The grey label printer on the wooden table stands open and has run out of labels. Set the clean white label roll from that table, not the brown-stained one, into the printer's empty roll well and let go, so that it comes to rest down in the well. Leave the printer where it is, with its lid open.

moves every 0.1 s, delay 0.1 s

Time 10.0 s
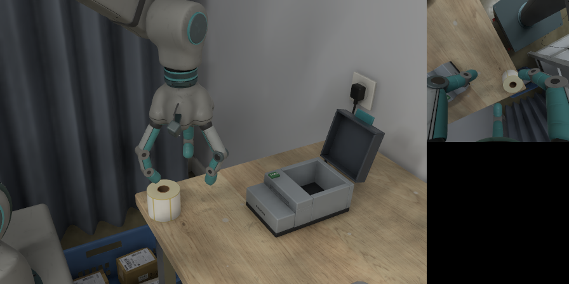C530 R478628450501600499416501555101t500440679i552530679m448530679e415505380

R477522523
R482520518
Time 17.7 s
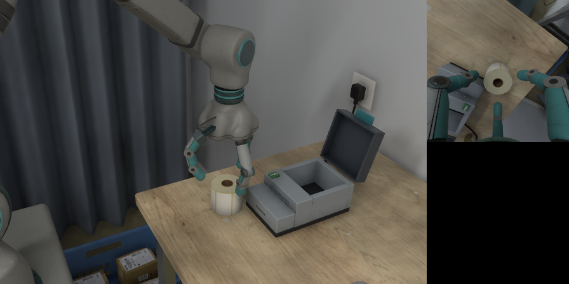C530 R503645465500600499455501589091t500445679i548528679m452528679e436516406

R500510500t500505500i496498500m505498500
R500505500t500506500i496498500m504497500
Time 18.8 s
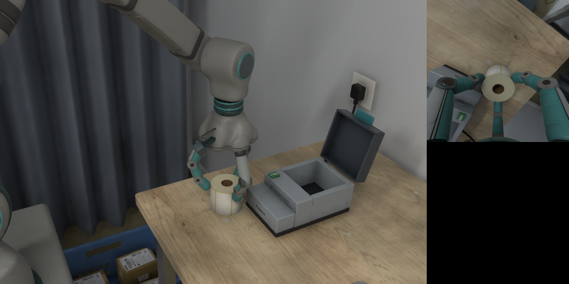C530 R503648465500600500455500589067t500458679i538522679m462522679e437517407

R500499500t500526489i469482484m532481484
R500493500t500525490i470483485
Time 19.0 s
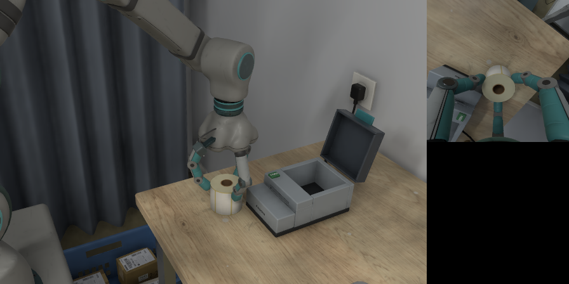C530 R503648465500600499455500589064t500460678i537521678m463522678e437517407

R500486500
R501478500
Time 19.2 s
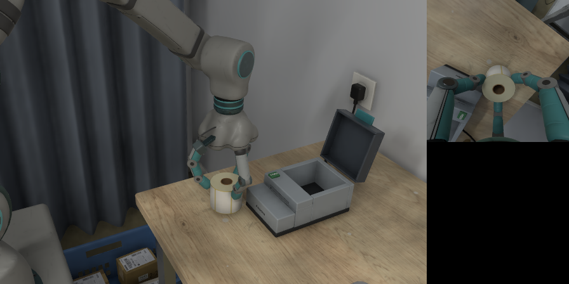C530 R503644465500600500455500589064t500460678i537521678m463522678e436516406

R501470499m531482485
R502461499500498500500
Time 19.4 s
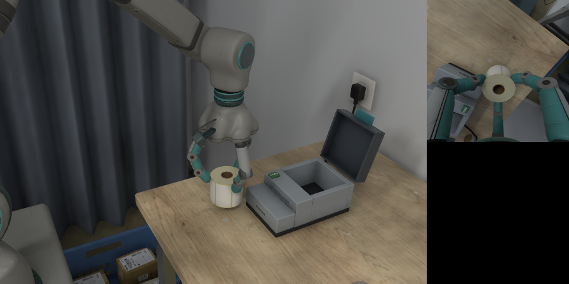C530 R503639465500600500455500589064t500460678i537521678m463522678e434514403

R503456498500496500500
R506451497500493501500
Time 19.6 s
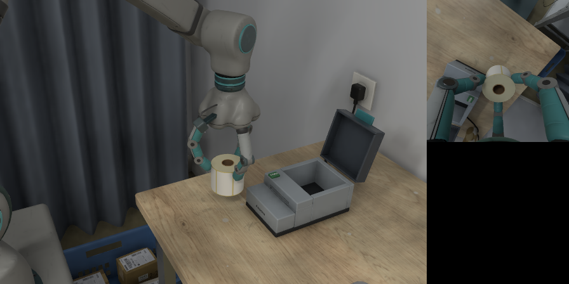C530 R504630464501600500452500588064t500460678i537521678m463522678e432512400

R509450495499490501500
R514450493499488501500
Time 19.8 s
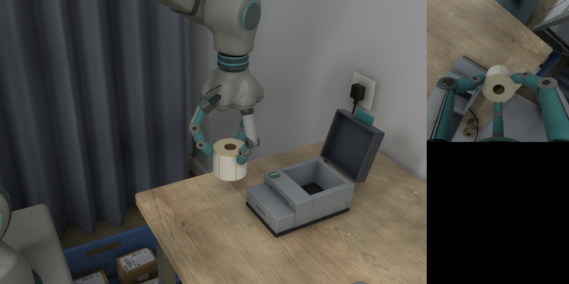C530 R506619463500600500446500584064t500460678i537521678m463522678e431510397

R520454491498487501500
R530464490498486501500
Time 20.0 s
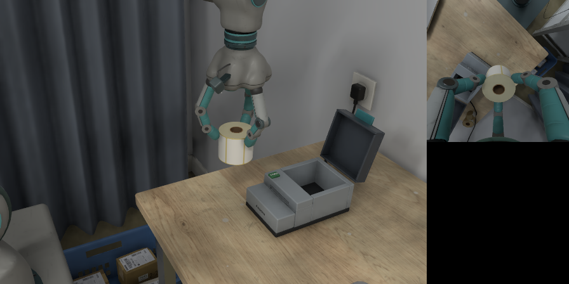C530 R510608461499600499438501578064t500460678i537521678m463522678e431509396

R539476490499486501500
R545495494499486501500
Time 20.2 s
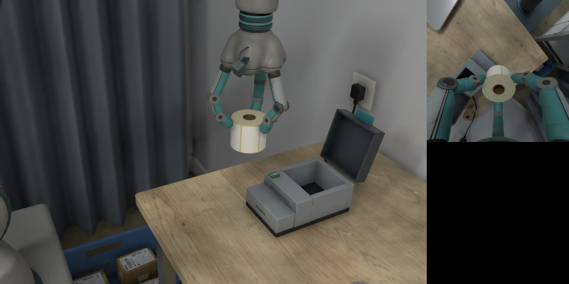C530 R521602459498600498428500569064t500460678i537521678m463522678e435511398

R548511499499487501500
R546523504499488501500
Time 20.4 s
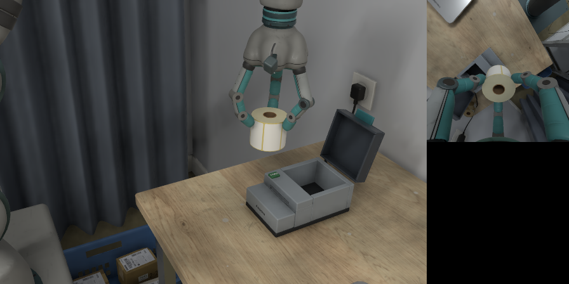C530 R528605459497600497423500563064t500460678i537521678m463522678e443515402

R542527509499490500500
R536530512500493499500
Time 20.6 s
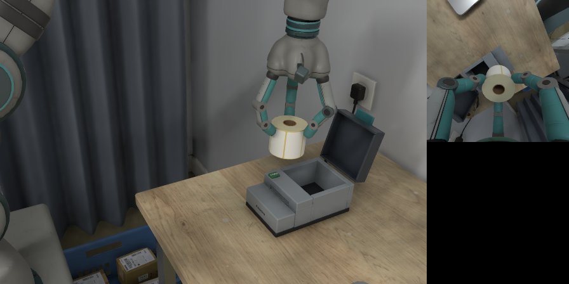C530 R538611460497600496418500557064t500460678i537521678m463522678e451521408

R531528513500496499500i469484485m531482485
R525523512
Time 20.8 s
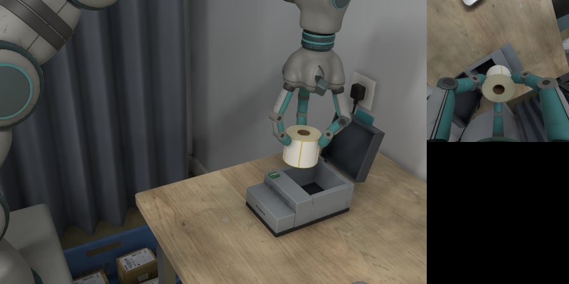C530 R545617463497600496416500554064t500460678i537522678m463522678e457527412

R519520510
R513513507
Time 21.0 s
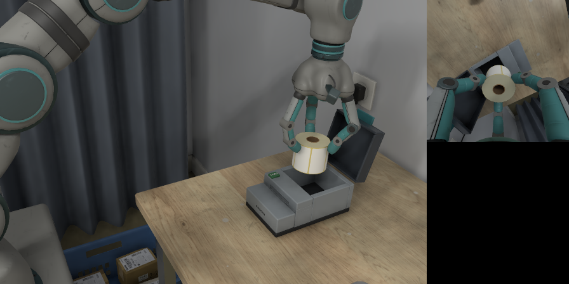C530 R550623466497600495416500554064t500461678i537522678m463522678e461531415

R508509504
R504504502
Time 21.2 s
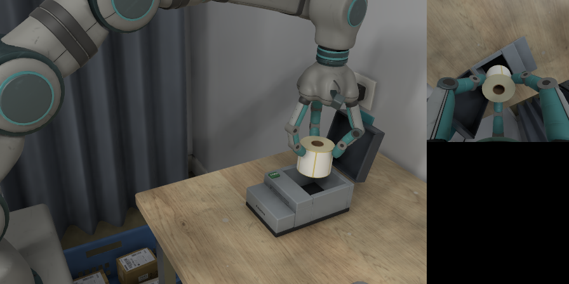C530 R551624466497600496416500554064t500461678i537522678m463522678e462533416

hold
hold
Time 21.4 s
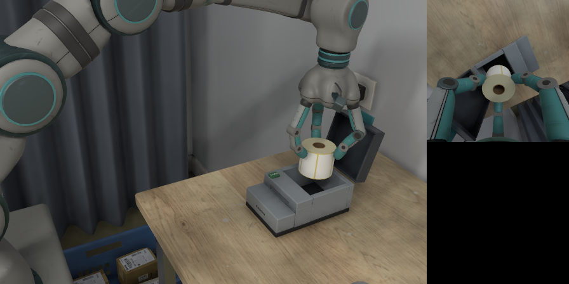C530 R552625467498600496416500554064t500461678i537522678m463522678e463534416

hold
R500507500
R500515500
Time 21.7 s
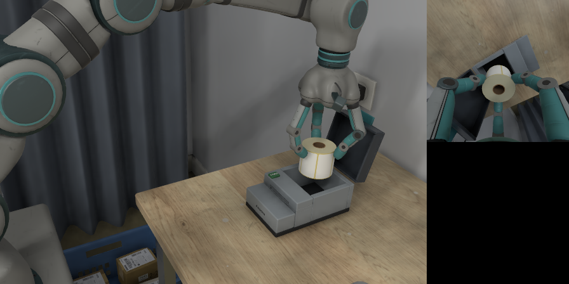C530 R552626467498600496416500554064t500461678i537522678m463522678e463534416

R499522500
R500523500t500523491m532483485
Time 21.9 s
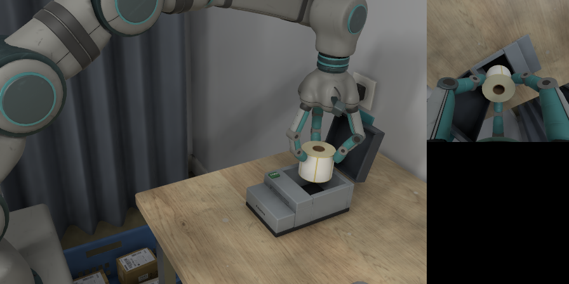C530 R551629467498600496416500554064t500461678i537522678m463522678e463535417

R500522500
R500518500
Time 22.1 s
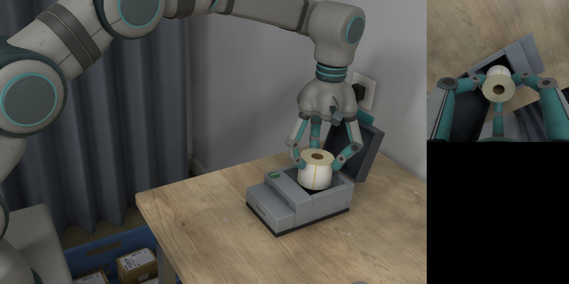C530 R552636467498600496416500554064t500461678i537522678m463523678e464537417

R500513500
R500508500500500499500
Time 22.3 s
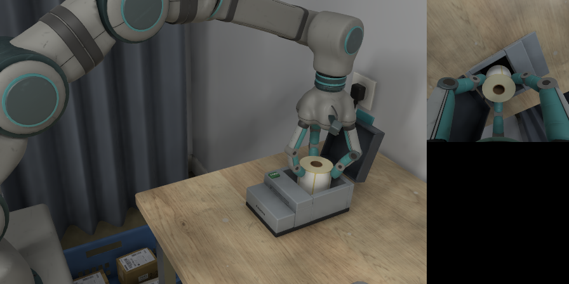C530 R551638467498600496416500554064t500461678i537522678m463523678e465538418

hold
hold
